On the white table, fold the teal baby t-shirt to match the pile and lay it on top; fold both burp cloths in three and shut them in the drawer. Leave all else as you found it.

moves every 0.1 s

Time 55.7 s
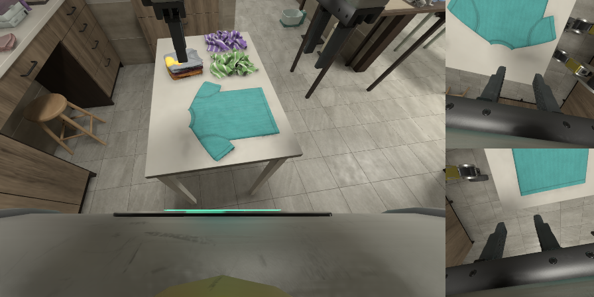C562 R550549332500600500483500598045e598483280 L477549337500600500517500401045e424478291 E500562

B509500496
B510500496
B510500496
B510500496
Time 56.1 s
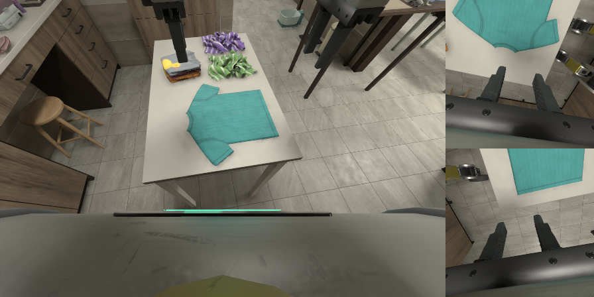C562 R550549332500600500483500598045e598483280 L477549337500600500517500401045e424478291 E500562

B510500496
B511500495
B511500495
B510500496
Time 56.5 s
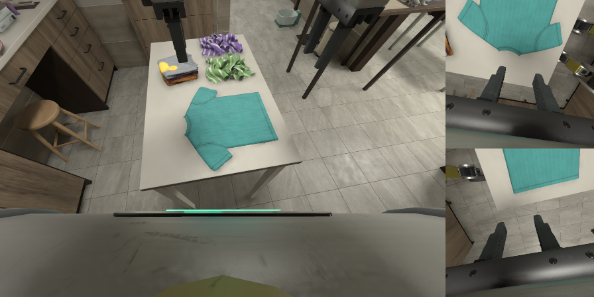C562 R550549332500600500483500598045e598483280 L477549337500600500517500401045e424478292 E500562

B510500496
B510500496
B510500496
B509500496
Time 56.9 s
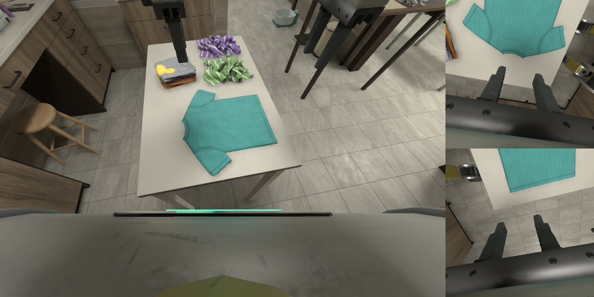C562 R550549332500600500483500598045e598483280 L477549337500600500517500401045e424478292 E500562

B509500496
B508500496
B508500497
B507500497
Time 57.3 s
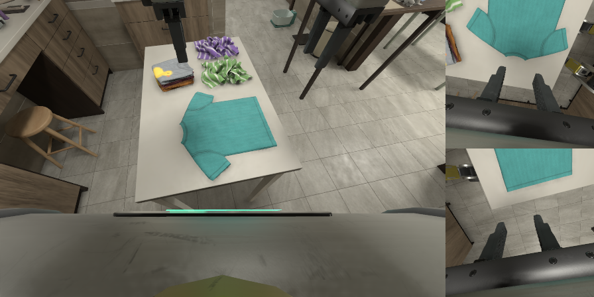C562 R550549332500600500483500598045e598483280 L477549337500600500517500401045e424478292 E500562

B506500498
B506500498
B505500498
B504500498
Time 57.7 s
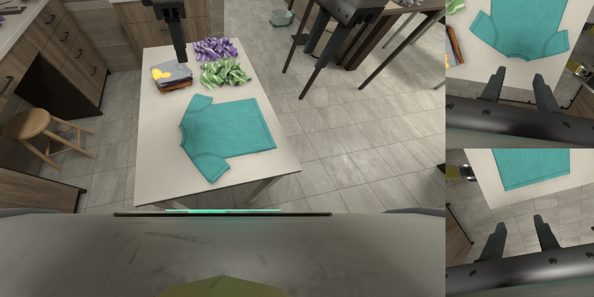C562 R550549332500600500483500598045e598483280 L477549337500600500517500401045e424478292 E500562

B503500499
hold
B501500499
hold
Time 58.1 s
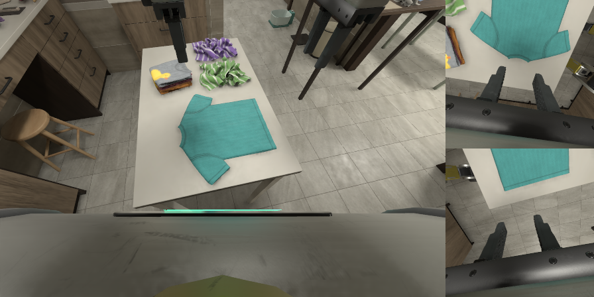C562 R550549332500600500483500598045e598483280 L477549337500600500517500401045e424478292 E500562

hold
hold
hold
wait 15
R500504500e500504500 L500504500e500504500
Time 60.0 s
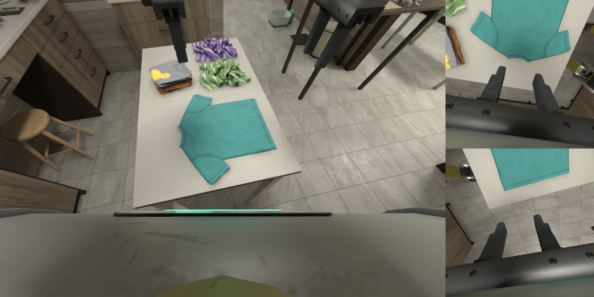C562 R550549332500600500483500598045e598483280 L477549337500600500517500401045e424478292 E500562

R500511500e500511500 L500511500e500511500
R500519500e500518500 L500519500e500518500
R500524500e500522501 L500524500e500522501
R500525500e500522501 L500525500e500523501
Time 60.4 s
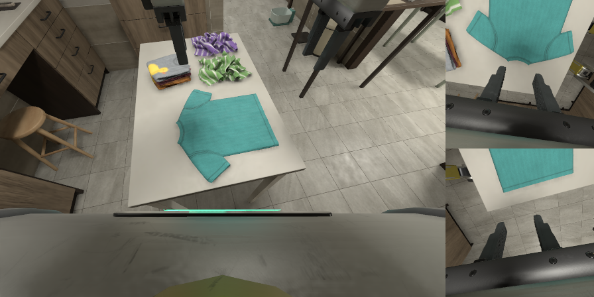C562 R550550332500600500483501598045e598482280 L477550337500600500517500401045e424477292 E500562

R500523500e500521500 L500523500e500522501
R500521500e500521500 L500521500e500521500
R500516500e500520499 L500516500e500519499
R500508500e500513499 L500507500e500512498
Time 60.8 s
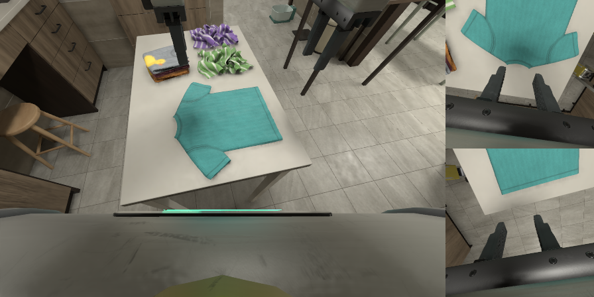C562 R550550332500600500483501598045e598482280 L477550337500600500517500401045e424478292 E500562

hold
R500499500
hold
hold
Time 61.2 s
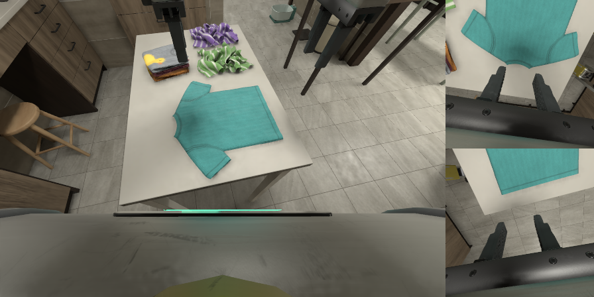C562 R550549332500600500483500599045e598483280 L477549337500600500517500401045e424478292 E500562

R499508495 L505508486500496500500
R497515489500499500497 L509515472500492500497
R497518487 L511517468500491500500
R497518489 L511518469500490500500
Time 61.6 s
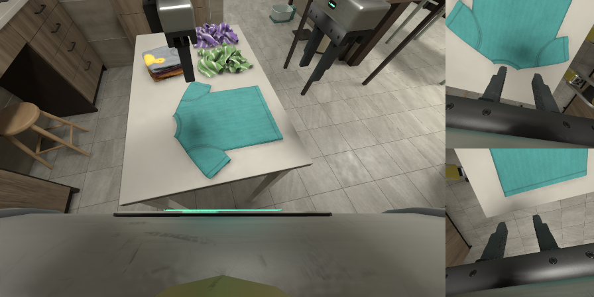C562 R548555328501600500482500598042e599484280 L481555326500600500528500404042e424476290 E500562

R497518490 L510519471500490500500e508492495
R497518490500499500497 L510519472500491500497e510492495
R497519490 L510519473500491499500e511494497
R497520492 L510519475500491499500e513495499
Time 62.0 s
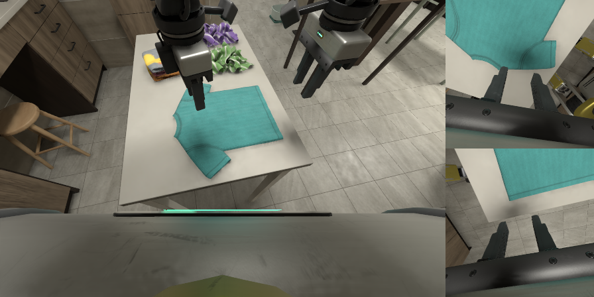C562 R547564323501600500481500598039e600485281 L485564314500600500542500409039e428473288 E500562

R497520493500499501500 L509519477499491500500e516495500
R498520493500499501497 L509520479499491500497e518496501
R499520493 L509521480500490500500e519498501
R498521494 L508521482500491500500e521498501
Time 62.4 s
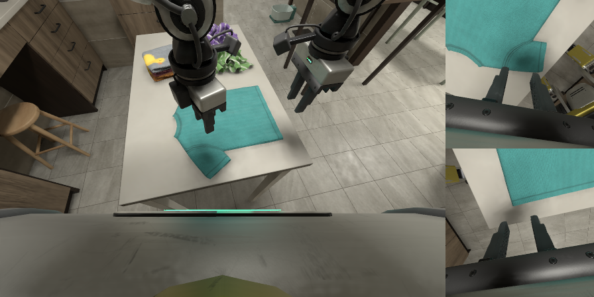C562 R546573320500600500480500598036e600487282 L489573304500600500555500416036e436471288 E500562

R498521495 L507521483500493500500e522499502
R498522496 L508522484500494500500e523501503
R499523496500499500500 L508523485500495500500e525503503
R499523496 L507523487500496500500e527503502
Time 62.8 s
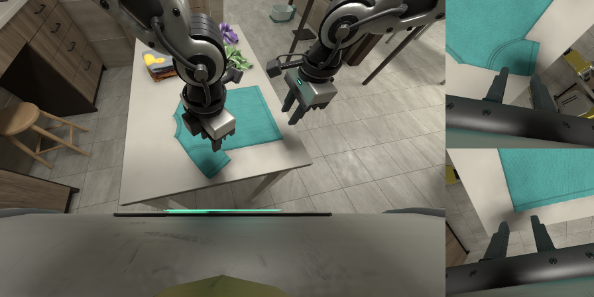C562 R546583318500600500479500598036e599491286 L493583297499600500562500421036e447471289 E500562

R499523497 L507523488500496499500
R499524498 L507524489500495499500
R499525498 L506525490500495500500e527511503
R499523499 L506523491500496500500e522513505
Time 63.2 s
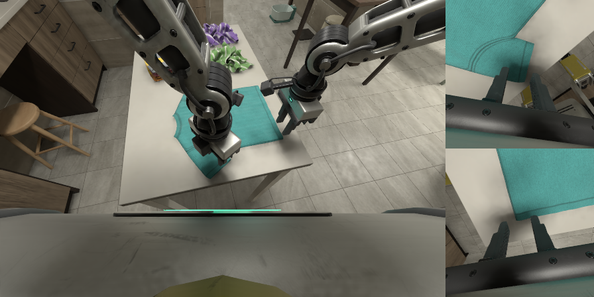C562 R545593317500600500479500598036e596494291 L496593292500600500567500426036e459474290 E500562

R499514499 L503514495500497500500e513508504
hold
R500500500 L500500500
hold
hold
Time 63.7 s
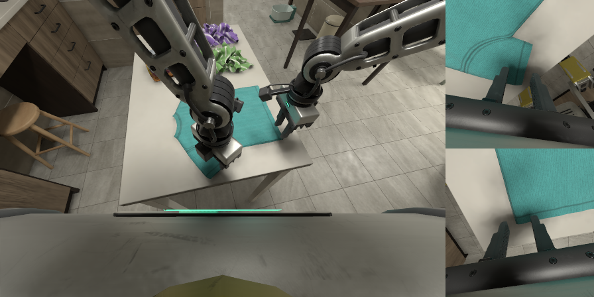C562 R545596317500600500479500598036e596496292 L496596292500600500569500427036e463477291 E500562

R500504500 L500504500
R500509501 L500509501e503507505
R500512501 L500512501e503510507
R500511501 L499511501e504509506
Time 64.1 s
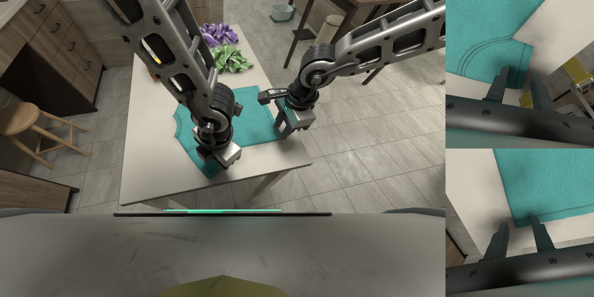C562 R545600317500600500479500598036e595498293 L496600292500600500569500427036e464479293 E500562

R500511500 L499511500e504508505
R500511500 L500511500e504509505
R500511501 L500511501e504509505
R500510501 L500510500e504508505
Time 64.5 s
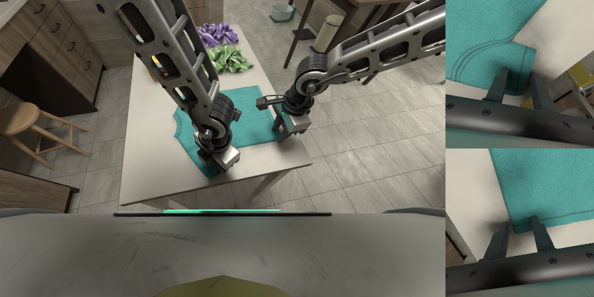C562 R545605318500600500479500598036e593500296 L496605292500600500569500427036e466483295 E500562

R500506500 L500506500
hold
hold
R500501500e502504500 L500501500e498502502
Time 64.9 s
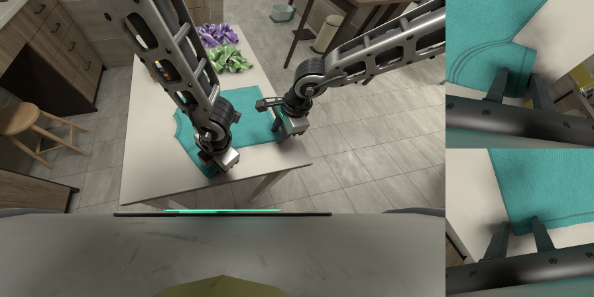C562 R545606318500600500479500598036e593501296 L496606292500600500569500427036e467485296 E500562

R500503500 L500503500e497504504
R500504501 L500504500e497505504
R500504500 L500504500e497506505
L500505500e497507505
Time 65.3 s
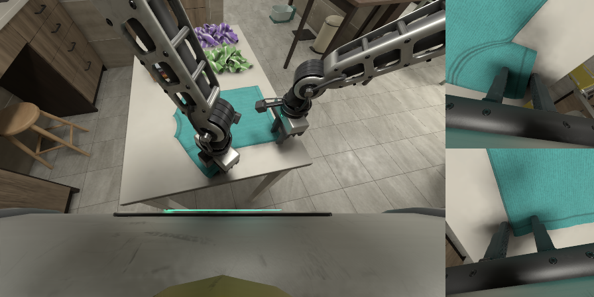C562 R545606318500600500479500598036e594503297 L496606292500600500569500427036e465487298 E500562

R501505500 L500507500e498507505
Le499507504
hold
R501505499
hold
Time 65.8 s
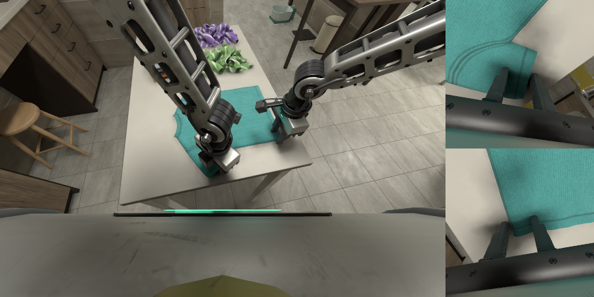C562 R545606318500600501479499598036e594503297 L496606293499600501569501427036e464487299 E500562

R501505500499500500496 L500506500499500499496
R500504500 L500505500e496506505
R500503499498500499496 L500504499498501499495
L500503499
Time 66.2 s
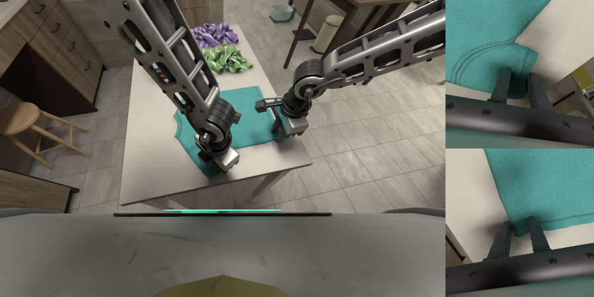C562 R545606318500600501479499598028e593502297 L496606293499600501568501427028e463488299 E500562

hold
R500503499499500500495 L501504499499500499496
hold
hold
hold
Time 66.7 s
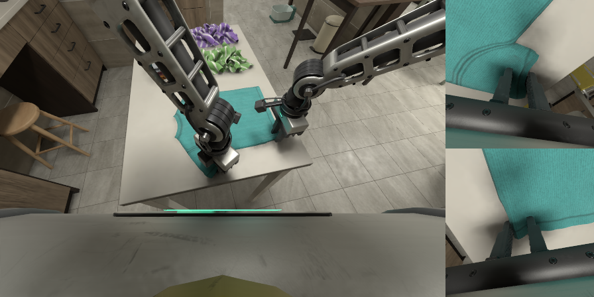C562 R545606318500600501479499598024e593502297 L496606293500600501568501427024e463488299 E500562

R501503498499500500496 L501504499499500499495
hold
hold
hold
R501503499499500500496 L501504499499500500496
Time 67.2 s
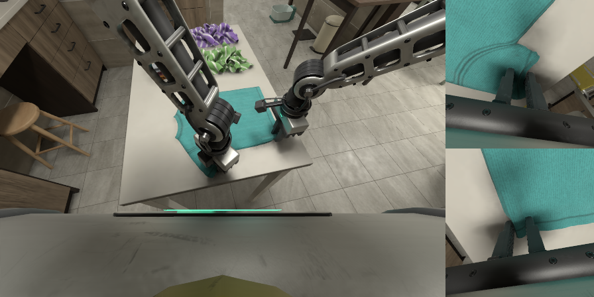C562 R545606318500600501479499598020e593502297 L496606293500600501568501427020e463488299 E500562

hold
hold
hold
R501503499499501500496 L501504498499500499495
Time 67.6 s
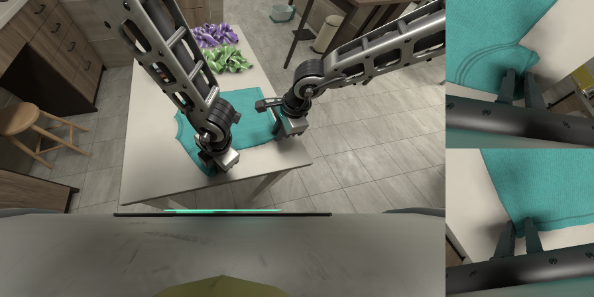C562 R545606318500600501479499598012e593502297 L496606293499600501569501427012e463488299 E500562

hold
hold
hold
R501503499499500500497 L501504499499500500497
R501503499499500500497 L501504499499500500497
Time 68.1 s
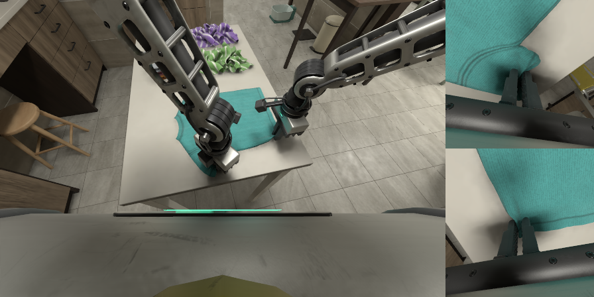C562 R545606318500600501480499598009e594502297 L496606293499600501569501427009e463488299 E500562

R501503499499500499497
hold
R501504498499500500503 L500504499499500499497
hold
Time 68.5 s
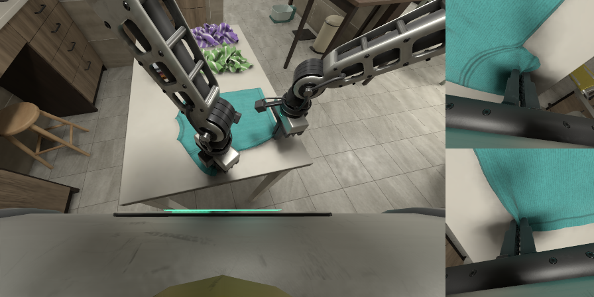C562 R545606318500600500480500598005e593502297 L496606293500600501569501427004e463488299 E500562

hold
R501503499
R501503499499500500495
hold
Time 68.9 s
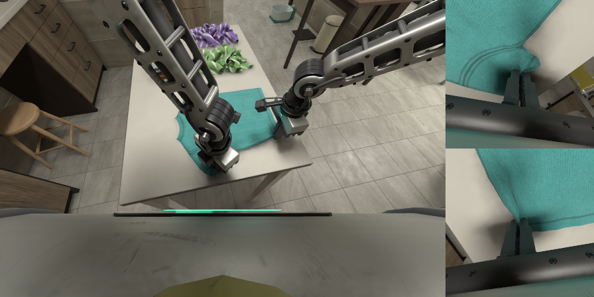C562 R545606318500600500480500598003e594502297 L496606293500600501569501427004e462488299 E500562

hold
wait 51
R501501498 L501501498e497504503
R501499496 L501499496e493503504
R501497496 L501498496e494502503
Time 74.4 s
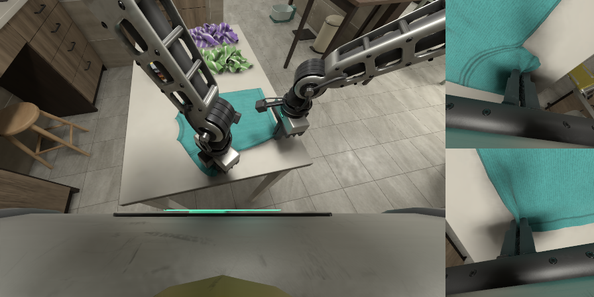C562 R545606317500600500480500598003e594502296 L496606292500600500569500427004e461488300 E500562

R501496496 L501497495e494502503
R501496495 L501497494e494502503
R501497494 L501497494e495502503
R501498493 L501498493e497503502
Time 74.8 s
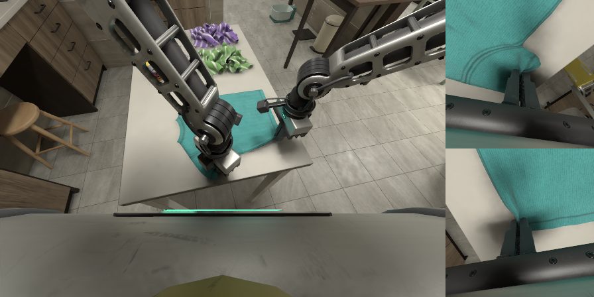C562 R545604315500600500480500598003e595501295 L496605289500600500569500427004e458489301 E500562

R502499491 L501499492e498503502
R502499490 L502499490e499503502
R502499489 L502498489e500504502
R503499488 L503499488e501504502
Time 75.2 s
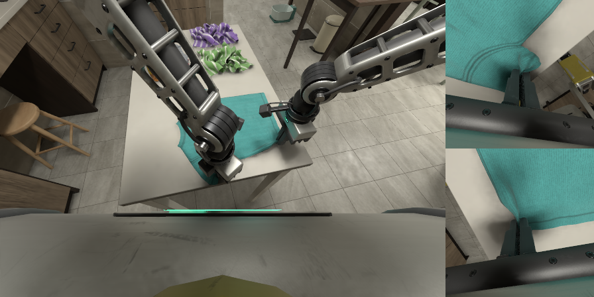C562 R546604311500600500480500598003e596500293 L497604285500600500569500427004e458491302 E500562

R503499488 L503500487e501506503
R503499487 L503500486e500508504
R503500486 L503500487e499510505
R502501491 L502500491e499508504
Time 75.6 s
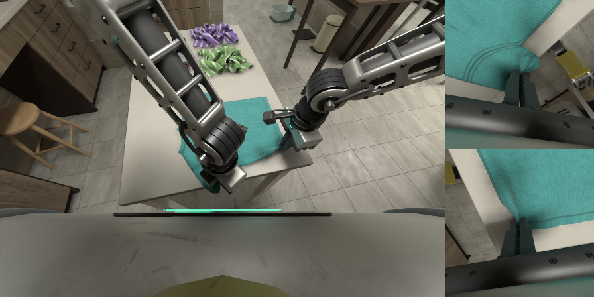C562 R547603306500600500480500598003e598499291 L498603280500600500569500427004e458494304 E500562

L501500497
R500500500
hold
hold
hold
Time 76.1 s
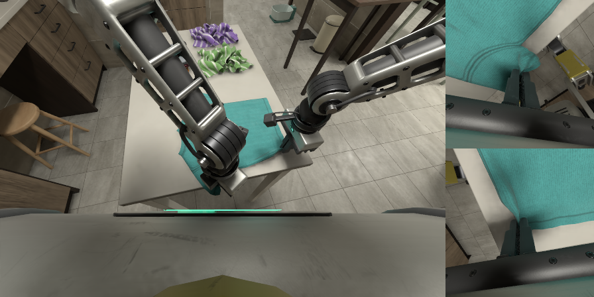C562 R548603304500600500480500598003e599499291 L499604279500600500569500427004e458495304 E500562

R500499501 L500496502498504498500
R500498501499500501500 L500492503496507496500
R499497502 L499490504496508495500
R499496502499500501500 L499490505496508495500
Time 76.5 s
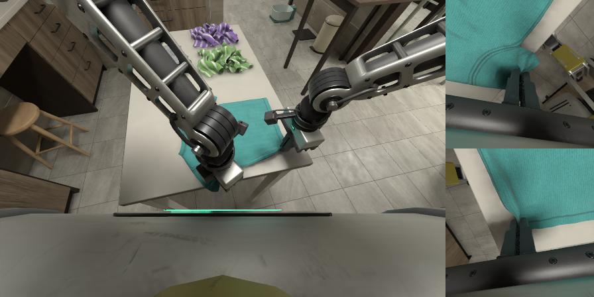C562 R548603305499600499480501598003e599499291 L498601280505600496562494422004e451494305 E500562

R500496502498500502500 L498489507496508495500
R500496503498501502500 L498488510495508495500
R499496504498501501500 L498488512495508495500
R499496504498500501500 L497488514496509495500
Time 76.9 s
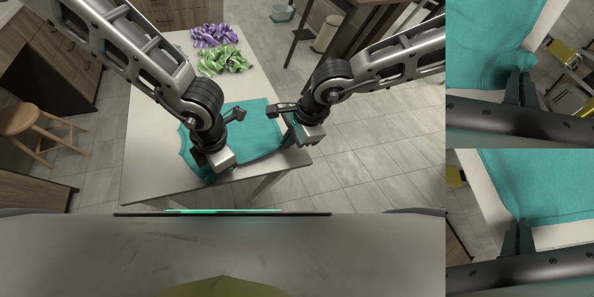C562 R547600306496600495481504598003e600498289 L497595285512598486550482415004e438495305 E500562

R499497505 L497489516496509495500
R499497505499500501500 L497490518496508495500
R499497506498500502500 L496491520496508496500
R499498507 L496493521496509496500
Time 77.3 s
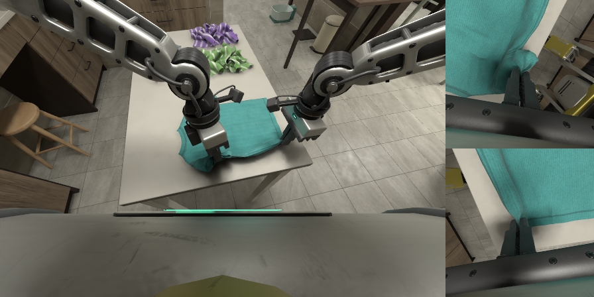C562 R547599309494600493480506598003e601499289 L496590293517596478537474411004e426500305 E500562

R499499507498501501500 L496495523496509495500
R498499508498501501500 L495497524496508495500
R498500508499500502500 L495500524496508495500
R499501507499500502500 L496502524496508495500
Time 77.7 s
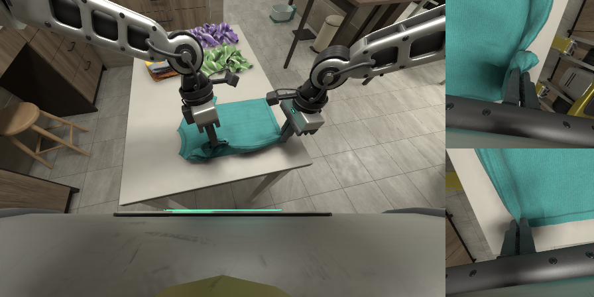C562 R546599312492599491481507598003e601500290 L494589304521593470523465409004e419508305 E500562

R499501507498500501500 L496504523496508495500
R498502507498500501500 L496506522496509495500
R498503507499500501500 L495508520496509495500
R499503506499501501500 L496510518496508495500
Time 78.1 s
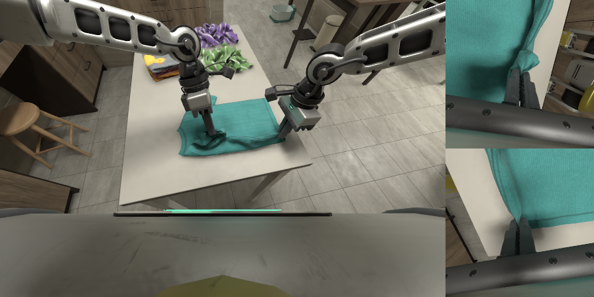C562 R546600315490599489481509598003e600502291 L492592312523589462510459409004e418516307 E500562

R500503505498501502500 L497511516496508495500
R499504504 L498512515496508495500
R499504504499500501500 L498512512496508495500
R499504504499500501500 L498512510497508495500
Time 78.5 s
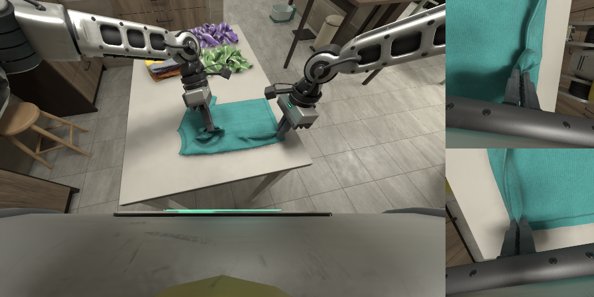C562 R545601317488598487481511598003e600504292 L491597319525584452494452412004e420525308 E500562

R500504502498500502500 L499512508497508495500
R500504502e498501502 L499511506496508496500
R500503502498500501500e495497503 L499510505496508496500
R499502501498500501500e497498502 L499508504496508495500
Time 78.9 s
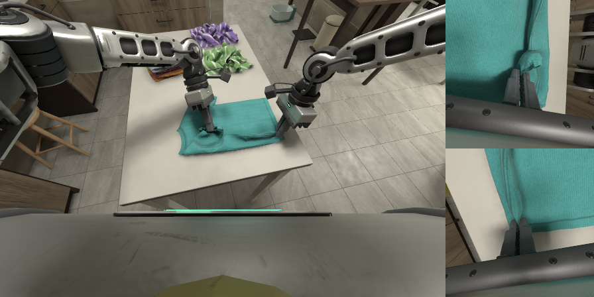C562 R545603318486598484481513597003e599505293 L490602322524580445481448416004e425531309 E500562

Re498499501
L500502500
R500500500 L500501500500500500500
hold
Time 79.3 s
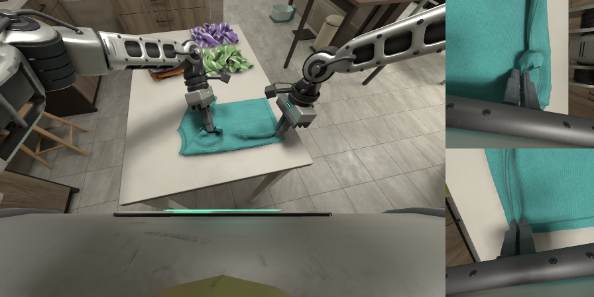C562 R545603318486598483481514597003e598504294 L490603322524578442477447419004e427533310 E500562

hold
hold
R500500500501500500510 L500500500500501500508
R500500502502500501517 L500500502500501500520
R500500503502500501500 L501500503500500500500
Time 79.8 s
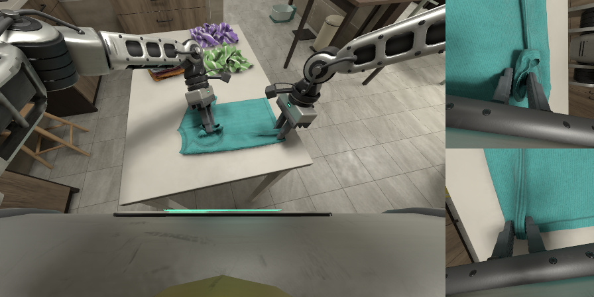C562 R545603318485598485481512597020e599504293 L490602323524578442476447419024e427534310 E500562

R499500504502500500500 L501501504
R499500505504500500500 L502501505
R499500506505500500500 L502501506
R499501507505501500500 L503501509
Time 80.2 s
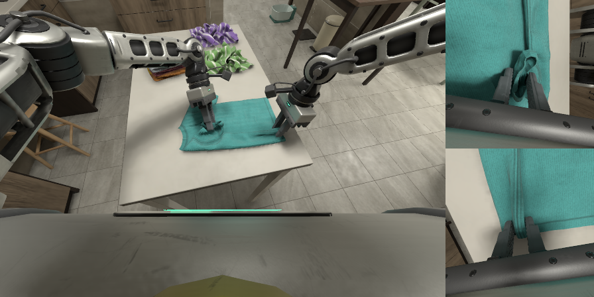C562 R545603320485598490481507598020e598503293 L491602325524578442476447419024e429534310 E500562

R498501508505500500500 L503501511
R498501509506500500500 L503502512
R498501510506500500500 L504502513
R498501510505500500500 L504502513
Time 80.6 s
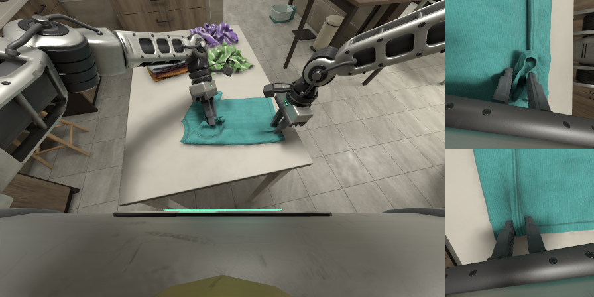C562 R544603325485599500481498598020e597502294 L493602331524578442476447419024e435535311 E500562

R499501510505500500500 L504502513
R499501508506500500500 L504502512
R499500507505500501503 L504502510501500501503
R499497506503500501500 L503500509504501501503
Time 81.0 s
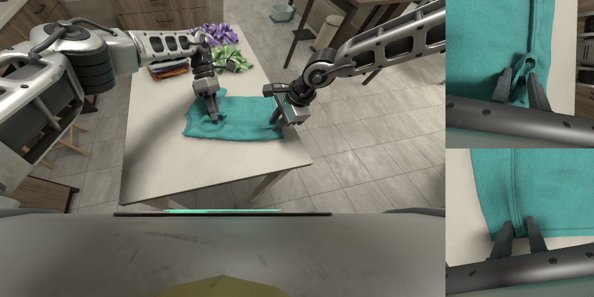C562 R543604328484599506481491598024e596501294 L494602335524578442476447419026e441537311 E500562

R500493505 L502498508506501502500
R501487504 L502492508507501502500
R502482504500500499504 L503485507508502502500
R503478503 L502480507508502502500e498477503
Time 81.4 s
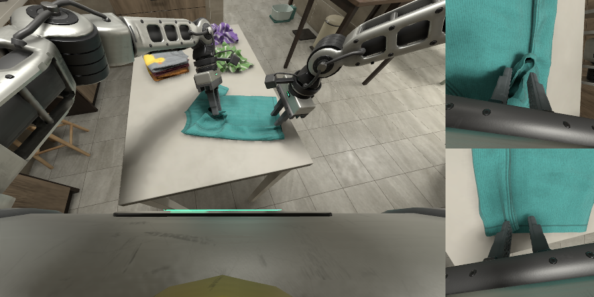C562 R544597330485599508481490598027e597499292 L496598338520585451475456414026e441532312 E500562

R503476503500500500503 L502478507507502502504e498477501
R503473503 L502476506507502502500
R503473502 L502477505507502502500
R502483501 L500485503
